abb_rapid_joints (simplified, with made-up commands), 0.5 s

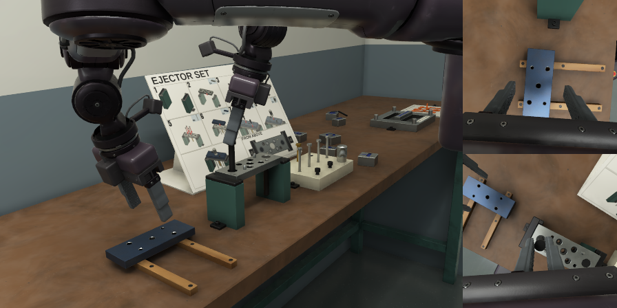R joints 112 11 -108 96 -63 5 -35, 509 51 171, 27 16 -95, 53 -85 1, 17. L joints 96 51 -106 86 -68 20 -145, 536 238 87, -1 -33 -94, -100 3 0, 75. Torso joints 748. Base. Camera -15 655 375, 63 -72 -29, -76 -65 -4
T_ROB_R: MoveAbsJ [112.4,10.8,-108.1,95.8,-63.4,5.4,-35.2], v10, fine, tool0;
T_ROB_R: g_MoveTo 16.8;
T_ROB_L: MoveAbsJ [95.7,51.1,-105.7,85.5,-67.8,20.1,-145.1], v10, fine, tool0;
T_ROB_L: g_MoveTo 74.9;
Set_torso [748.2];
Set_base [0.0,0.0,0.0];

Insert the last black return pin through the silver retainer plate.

T_ROB_R: MoveAbsJ [107.6,9.5,-112.4,95.2,-58.6,0.5,-35.4], v150, fine, tool0;
T_ROB_R: g_MoveTo 0.0;
T_ROB_L: MoveAbsJ [95.6,51.2,-105.7,85.7,-67.8,20.1,-145.1], v10, fine, tool0;
Set_base [0.0,-0.1,0.0];
